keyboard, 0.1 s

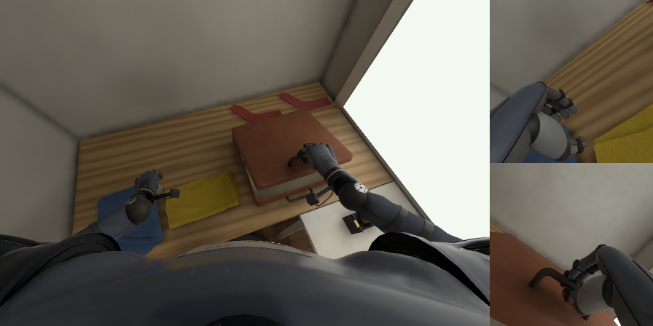R 204 564 316, -18 83 52, -28 -55 79, 0, tips 14 41 123, 24 52 125, 5 50 124, -10 43 55, -22 42 51. L -330 682 252, -6 98 19, 33 20 -92, 36, tips 15 -21 124, 21 -73 125, 4 -73 125, -13 -73 122, -28 -75 109. Base. Head 0 63. Camera 1588, 0 89 45, 100 0 0

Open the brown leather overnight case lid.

R> r2 w1 k1 L> x1
